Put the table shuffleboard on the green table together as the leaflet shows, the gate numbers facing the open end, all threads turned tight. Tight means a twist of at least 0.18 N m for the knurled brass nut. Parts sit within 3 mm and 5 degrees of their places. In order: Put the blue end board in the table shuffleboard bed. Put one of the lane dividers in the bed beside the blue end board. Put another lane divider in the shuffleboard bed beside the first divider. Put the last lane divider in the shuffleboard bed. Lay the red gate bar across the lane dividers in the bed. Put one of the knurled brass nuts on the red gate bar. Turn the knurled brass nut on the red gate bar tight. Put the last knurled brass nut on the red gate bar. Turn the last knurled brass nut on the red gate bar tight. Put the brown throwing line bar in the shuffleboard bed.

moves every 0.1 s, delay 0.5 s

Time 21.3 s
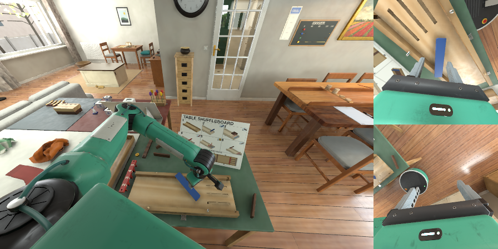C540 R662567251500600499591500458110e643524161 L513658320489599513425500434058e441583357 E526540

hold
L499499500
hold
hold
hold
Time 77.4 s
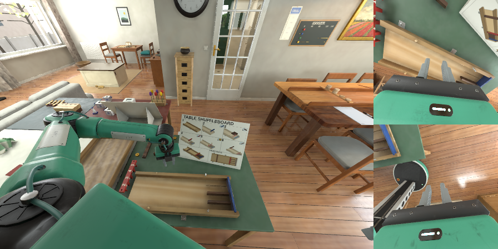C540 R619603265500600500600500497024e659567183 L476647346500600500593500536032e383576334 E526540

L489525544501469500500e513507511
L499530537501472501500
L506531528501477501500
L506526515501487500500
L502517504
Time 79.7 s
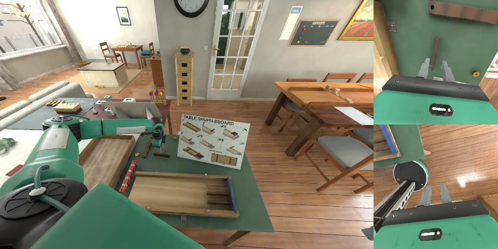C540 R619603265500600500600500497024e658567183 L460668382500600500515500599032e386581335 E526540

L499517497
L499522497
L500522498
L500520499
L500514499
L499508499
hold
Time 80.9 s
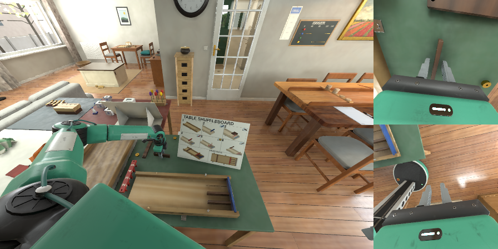C540 R619603265500600500600500497024e658567183 L459682381500600499515501599032e389587335 E526540

hold
hold
L500493499
L499485498
L497477496500503500500
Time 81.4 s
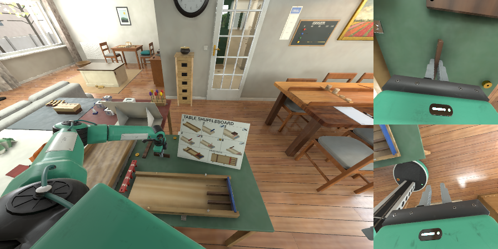C540 R619603265500600500600500497024e658567183 L460682381500600499516501599009e389587335 E526540

L496472491500508500500e489484496
L493467479500517499500
L492466467500526500500
L498467460499531500500
L508470458499533500500
L519476460499534500500
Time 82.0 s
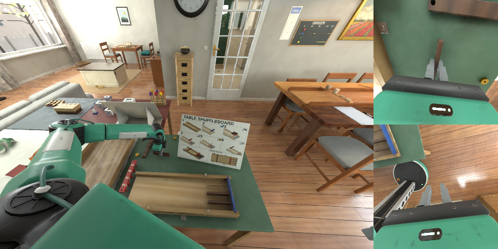C540 R619603265500600500600500497024e658567183 L459677381500600500518500598009e387585334 E526540

L527481463499534500500
L532485468499534500500
L535488471500534499500e521505518
L537491475500534499500e527505522
L538494477500534500500
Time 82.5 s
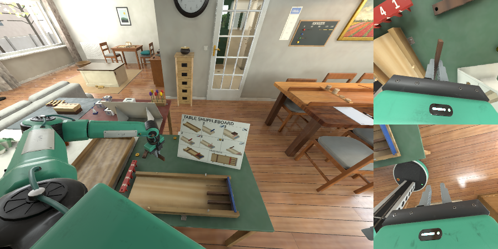C540 R619603265500600500600500497024e659567183 L460658362500600500566500575009e377575329 E526540

L539496479499534500500
L540498481499533500500
L540499484500533500500
L542500485500534499500e543507521
L542501485500534499500e546506519
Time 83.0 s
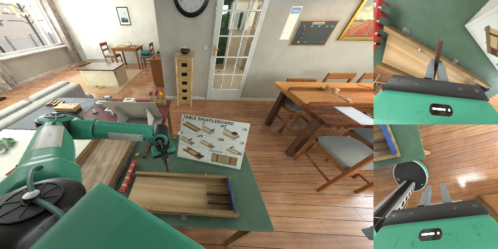C540 R619602265500600500600500497024e659567183 L478651346500600500598500520009e389578338 E526540

L542503486500534499500e548505517
L543506488500533499500e548504515
L544507489499533499500e551506511
L546509489499534500500e552507509
L546512489500534499500e554507505
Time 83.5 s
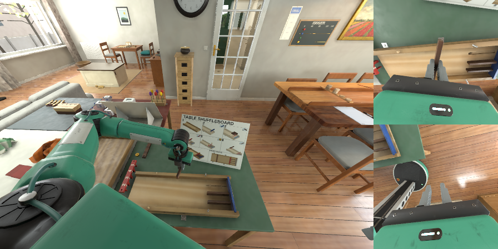C540 R619603265500600500600500497024e658567183 L500651337500600500590500457009e412583350 E526540

L547516491500533499500
L546521492500532499500
L537528494500528499500
L525531496500522499500
L511526498500513499500
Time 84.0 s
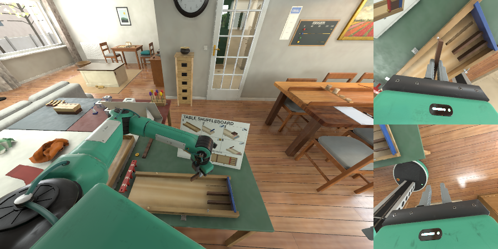C540 R619602265500600500600500497024e658567183 L525655331499600499547500412009e439586356 E526540

L502517500
L498508500
L498503499
hold
hold
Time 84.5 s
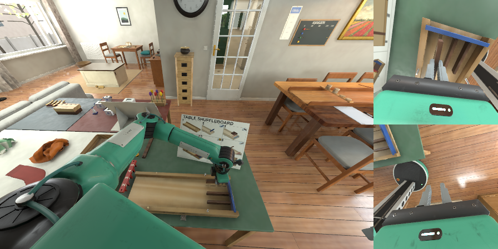C540 R619603265500600500600500497024e658567183 L544668328499600500500500400009e457591354 E526540

hold
hold
hold
hold
L498499500
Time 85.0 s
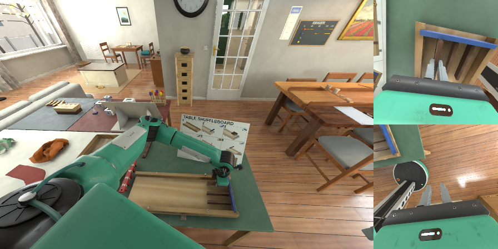C540 R619603265500600500600500497024e658567183 L545673328500600500496500400009e458594353 E526540

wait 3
L498500500500500501500
L496501500500500502500
L496503500500500503500
L496505500500500503500
L497506499
L498505499
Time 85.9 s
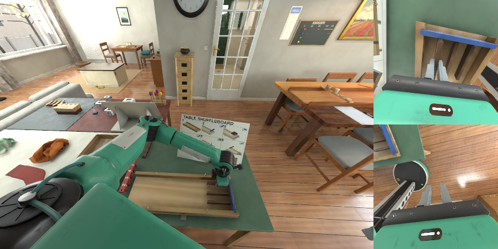C540 R619603265500600500600500497024e658567183 L545673328499600500496500400009e458594353 E526540

L499503500
L499501500
hold
hold
hold
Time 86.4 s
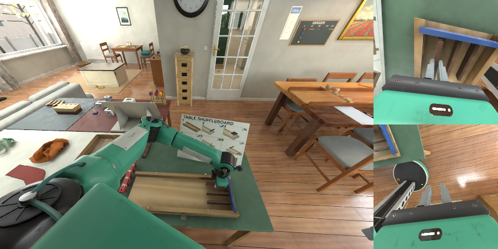C540 R619603265500600500600500497024e658567183 L543676328495600500496500400009e460594353 E526540

L499500499
L499501498500501501500
L499502498
L499502499
L499503500
L500503500
L502502499
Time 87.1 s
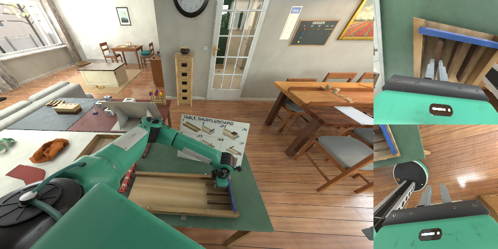C540 R619603265500600500600500497024e658567183 L544677328495600500495500400009e460595353 E526540

L504500499
L503501499500500498500
L501501499500500496500
L500502499500500496500
L500503499500500496500
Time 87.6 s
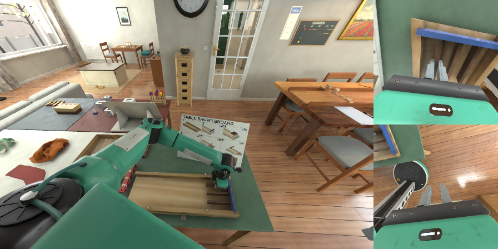C540 R619603265500600500600500497024e658567183 L544678328495600500495500400009e461596352 E526540

L500503499
L499503500
hold
hold
hold
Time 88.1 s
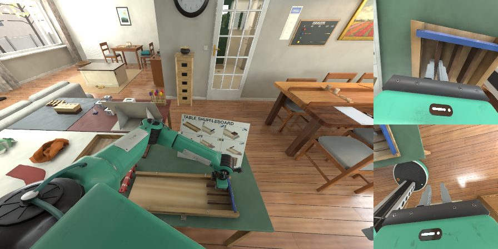C540 R619603265500600500600500497024e658567183 L545680328499600500496500400009e459597352 E526540

L500502499500500501515
hold
hold
hold
hold
L498499500
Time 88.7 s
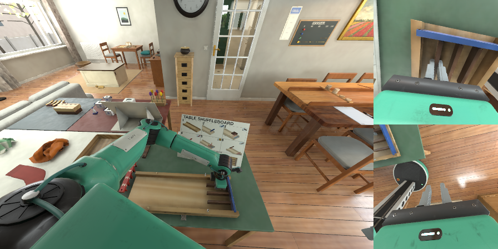C540 R619603265500600500600500497024e658567183 L545680328501600500495500400015e459597352 E526540

hold
hold
hold
L499493499
L499486499500500500520
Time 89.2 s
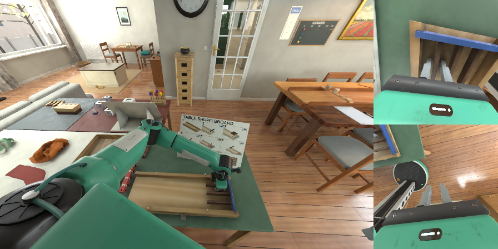C540 R619603265500600500600500497024e658567183 L545681328500600500495500400024e459597352 E526540

L498478500500501500500
L495472500500503500500
L484468502500508500500e485478509
L472465504500512500500e475474510
L460470504499514500500e462477508
L453477505499515500500e455479505
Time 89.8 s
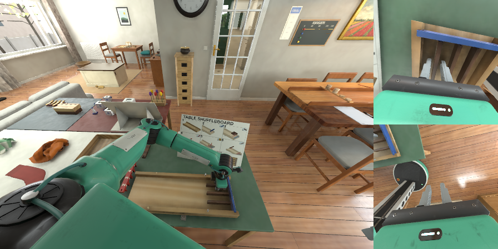C540 R619603265500600500600500497024e658567183 L545678328500600500495500400034e459596352 E526540

L449483505500516500500
L448487506500517500500
L446491506499518500500
L446494506499518500500
L446496506500518501500
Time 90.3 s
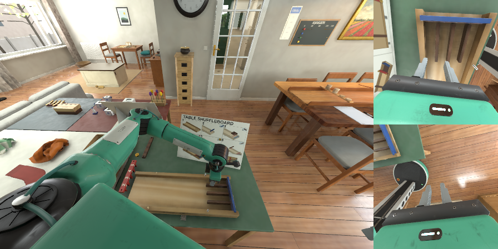C540 R619603265500600500600500497024e658567183 L531661330500600500476500403044e442583357 E526540

L447496506500519501500e449484483
L447497506500519500500e449485478
L447499505500519500500e450487474
L447500505500519500500
L447500506499519500500
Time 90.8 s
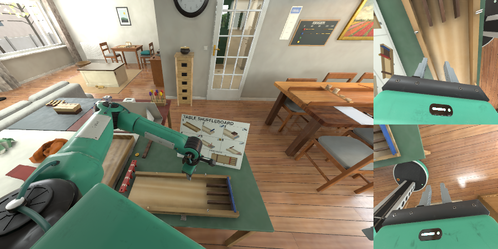C540 R619602265500600500600500497024e658567183 L503655333501600500446500416044e412575352 E526540

L447502505499519501500
L447502506500519500500
L447503506500519500500
L447504505500518500500
L448505505500518500500
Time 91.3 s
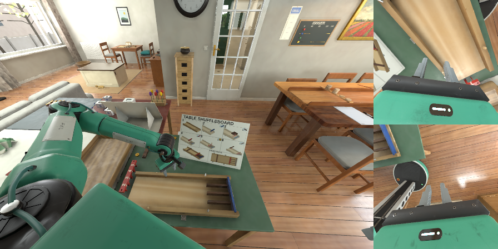C540 R619603265500600500600500497024e658567183 L475654336501600500420501441044e384568336 E526540

L448506505500517500500
L449507505500516500500
L449509505500515500500
L455515504501513501500
L466519503501511501500e494499486
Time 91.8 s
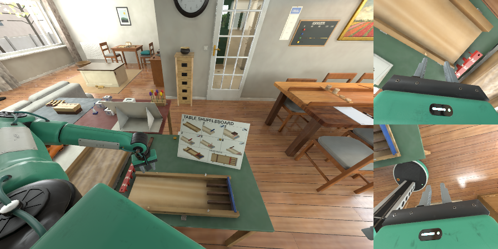C540 R619602265500600500600500497024e659567183 L446656340501600500404500472044e363564312 E526540

L481517502500506500500e499502497
L494513500e502502504
L500507499e503501505
hold
L500500499
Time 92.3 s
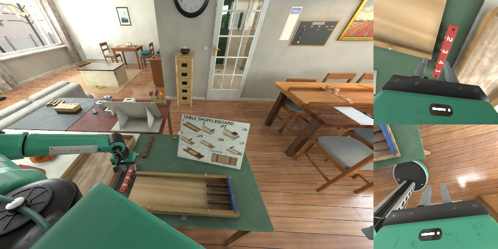C540 R619602265500600500600500497024e659567184 L422662343500600500400500497044e355560297 E526540

hold
hold
hold
hold
hold
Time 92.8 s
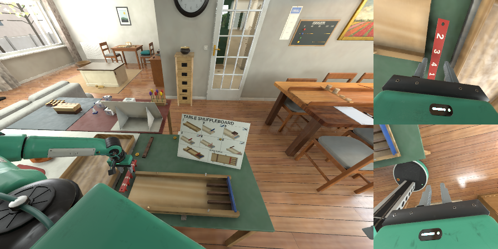C540 R619602265500600500600500497024e659567184 L417667343500600500400500503044e355560296 E526540

L501499499
hold
L501499499
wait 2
L499505498500501500500
L499511498
L500516499500501500500
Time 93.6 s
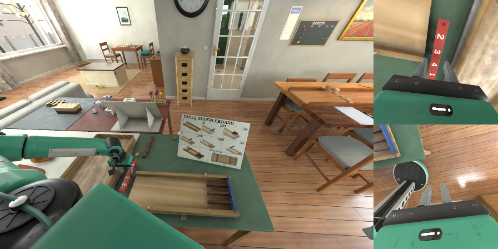C540 R619602265500600500600500497024e659567184 L418667343500600500400500503044e356561297 E526540

L500519499500501500500
L500515499
L500508499
L499503499
hold
